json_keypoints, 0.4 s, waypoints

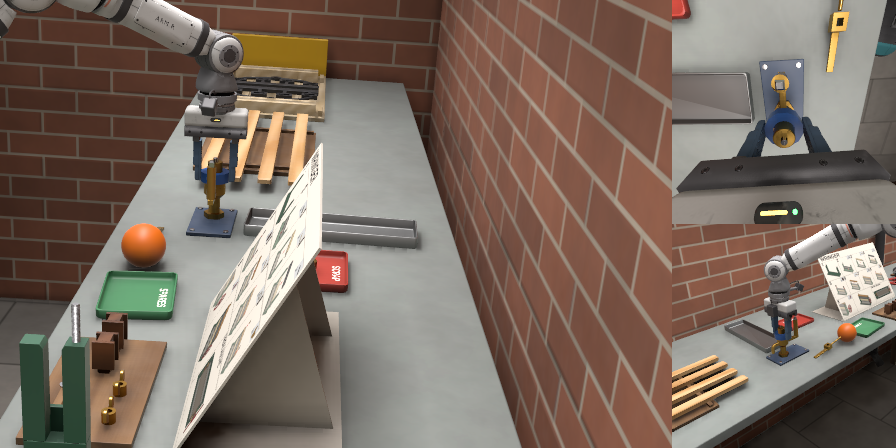R 489 480 92, 0 0 -100, -97 -24 0, 51. Camera 1023 -1226 636, -16 93 -33, 98 20 7
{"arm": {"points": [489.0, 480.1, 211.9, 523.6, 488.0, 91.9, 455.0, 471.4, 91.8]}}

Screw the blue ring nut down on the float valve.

{"arm": {"points": [488.0, 480.5, 209.7, 516.0, 466.9, 89.9, 461.8, 494.4, 89.6]}}
